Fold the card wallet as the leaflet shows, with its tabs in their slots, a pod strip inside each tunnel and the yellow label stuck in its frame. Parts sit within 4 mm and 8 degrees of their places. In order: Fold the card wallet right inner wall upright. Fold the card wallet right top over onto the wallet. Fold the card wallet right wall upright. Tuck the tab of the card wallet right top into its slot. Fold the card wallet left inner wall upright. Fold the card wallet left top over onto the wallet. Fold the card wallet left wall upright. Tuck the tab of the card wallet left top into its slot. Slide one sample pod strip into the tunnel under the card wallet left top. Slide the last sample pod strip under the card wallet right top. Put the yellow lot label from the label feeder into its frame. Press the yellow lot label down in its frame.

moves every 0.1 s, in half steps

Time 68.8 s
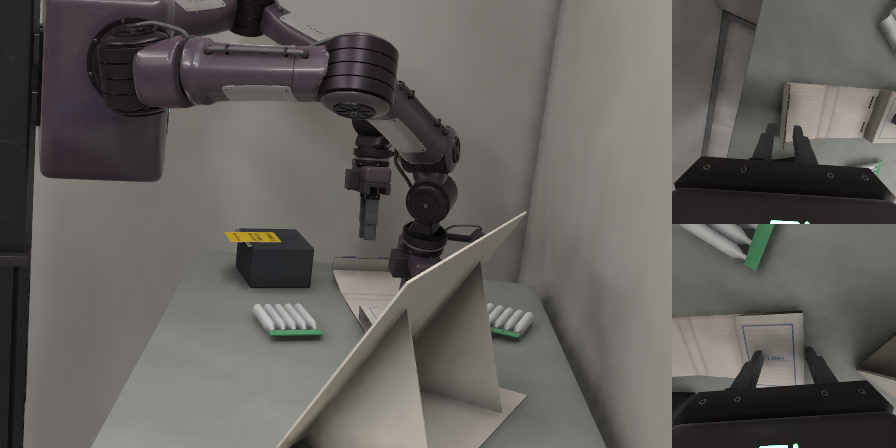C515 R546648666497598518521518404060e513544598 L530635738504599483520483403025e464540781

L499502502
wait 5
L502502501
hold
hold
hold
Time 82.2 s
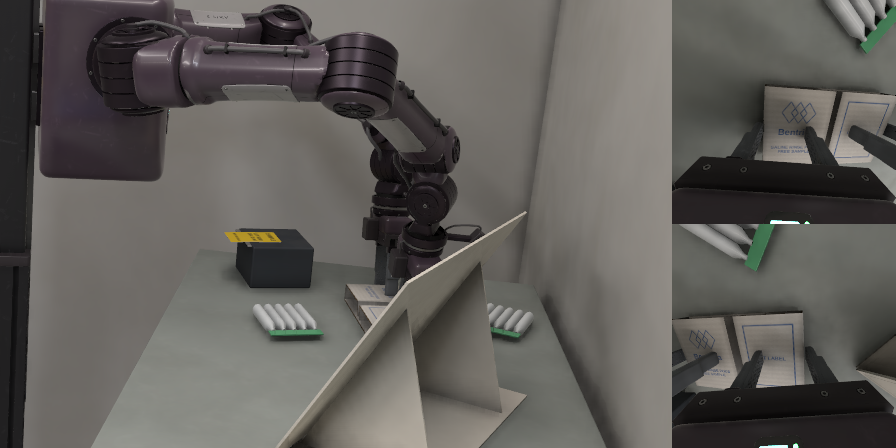C515 R546648666497598518521518404060e513544598 L538647701503599486520485403060e483549754

hold
L500502500496500498500
L500502500492500498500
L500500500492500498500
L500498500492500498500
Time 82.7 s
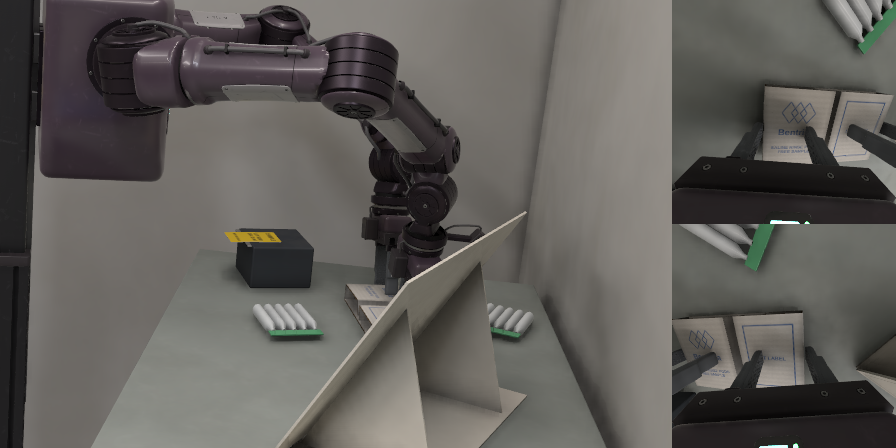C515 R546648666497598518521518404060e513544598 L538647701504598481519481404060e482550757

L500498496
L501500494
L501500494
hold
hold
hold
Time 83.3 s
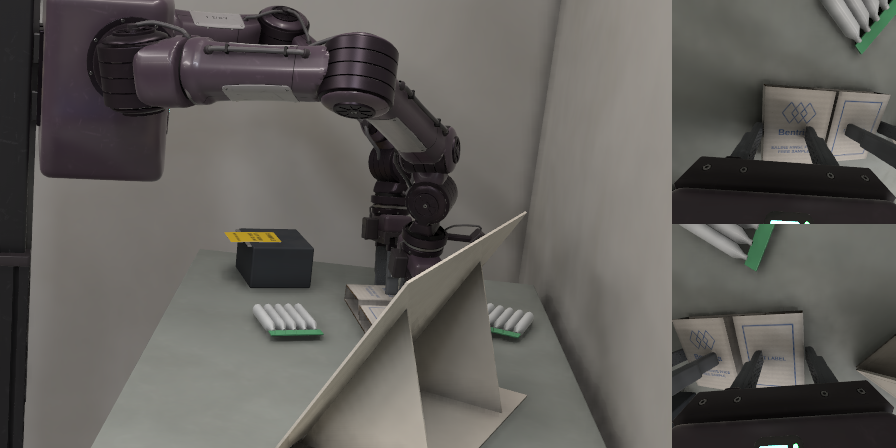C515 R546648666497598518521518404060e513544598 L538647700504598480519480404060e481550757

L500500496
L501500494
hold
hold
hold
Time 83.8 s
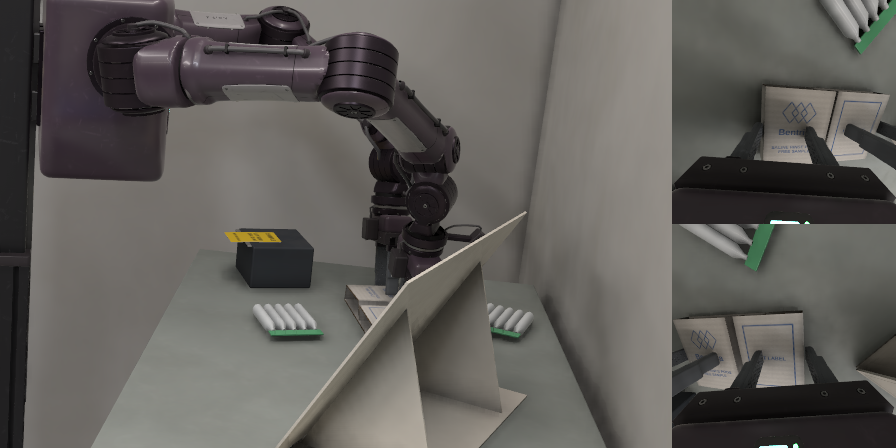C515 R546648666497598518521518404060e513544598 L538647700504598480519480404060e482550757

hold
L500500496502500501500
L500502496504500500500
L500502496506500501500
L499502497505500502500
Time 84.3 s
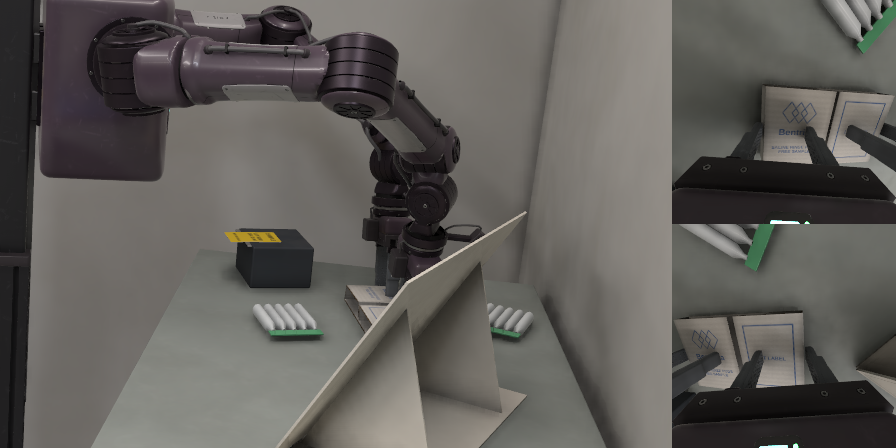C515 R546648666497598518521518404060e513544598 L538647700503599485520484403060e483549755

hold
hold
hold
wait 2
L501502498496500498500
L501500498492500498500
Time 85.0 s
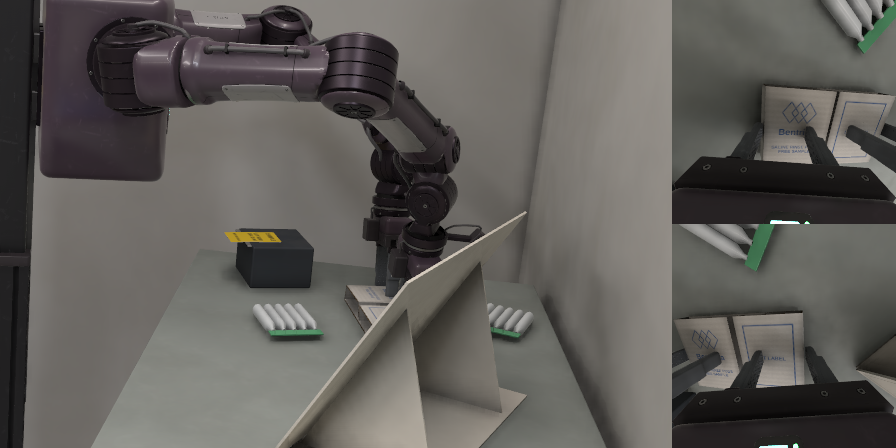C515 R546648666497598518521518404060e513544598 L538647700503599485520484403060e483549754

L501500498490500498500
L500500500490500498500
L498500504
L497502507500502500500
hold
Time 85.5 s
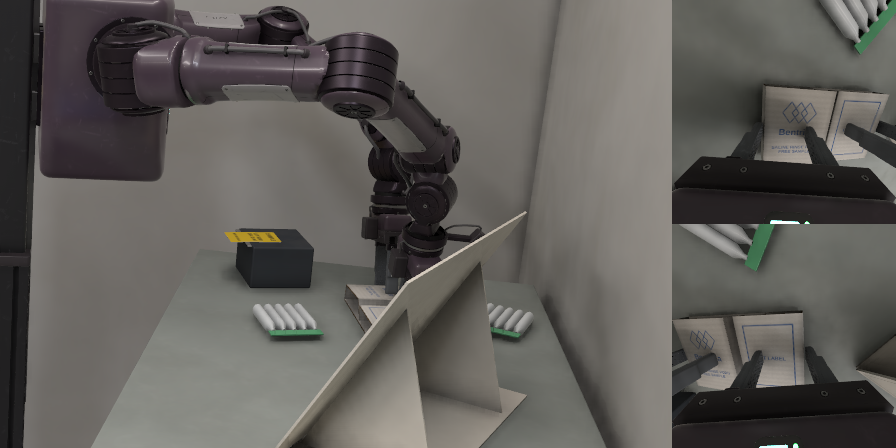C515 R546648666497598518521518404060e513544598 L538647701504598480519480404060e481550758

hold
hold
L500502504
L499502506
hold
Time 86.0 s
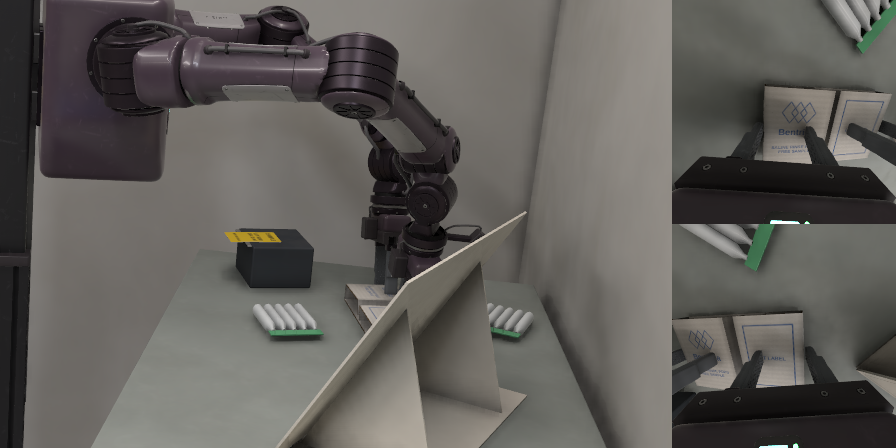C515 R546648666497598518521518404060e513544598 L538647701504598480519480404060e481550758

hold
hold
L500500500498498499500
L501500498
L499500497497500501500
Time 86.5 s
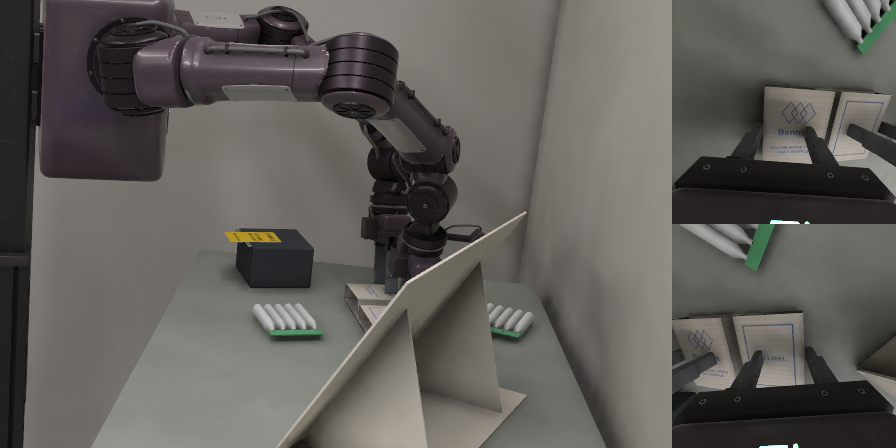C515 R546648666497598518521518404060e513544598 L538647701504598480520479404060e481550759

hold
hold
L500500496
hold
L500498496
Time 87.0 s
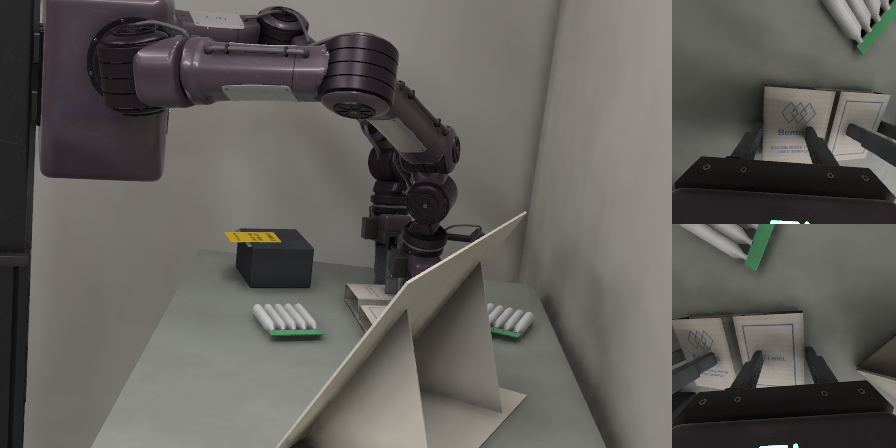C515 R546648666497598518521518404060e513544598 L538647701504598479520479404060e481550758

hold
hold
hold
hold
L500500496503500499500
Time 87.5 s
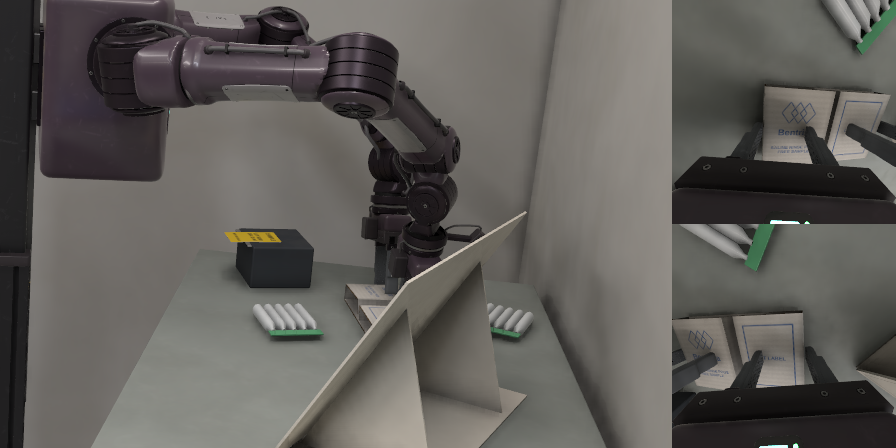C515 R546648666497598518521518404060e513544598 L538647701504598480520479404060e481550758

L500500496506500501500
L499502497506500501500
L501502498506500501500
hold
hold
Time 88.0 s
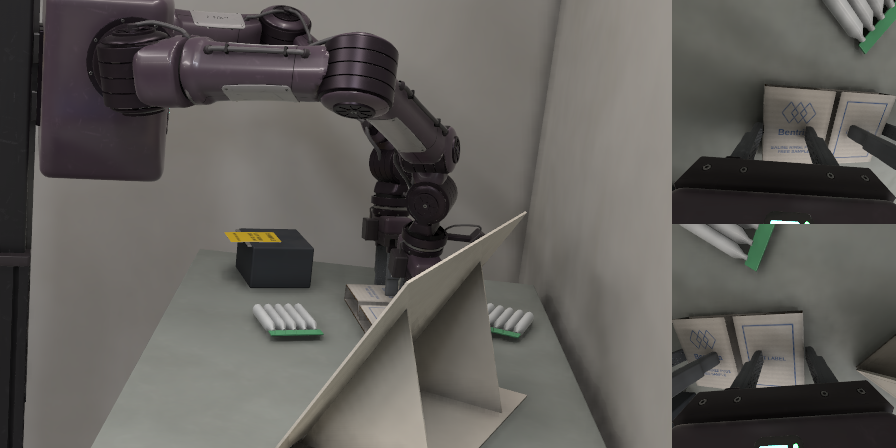C515 R546648666497598518521518404060e513544598 L538647701504599485520484403060e482549755

hold
hold
hold
L500500500
L499498502
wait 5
L498500504
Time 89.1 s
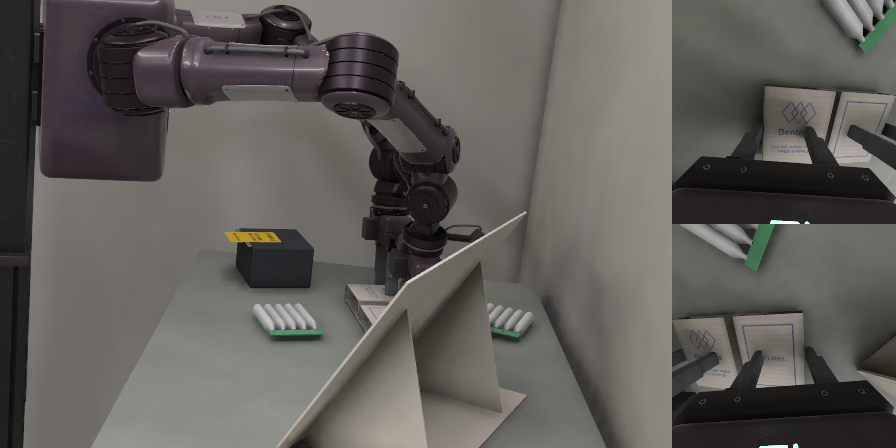C515 R546648666497598518521518404060e513544598 L538647701504599485520484403060e482549755

L499500506
hold
hold
L499500502
hold
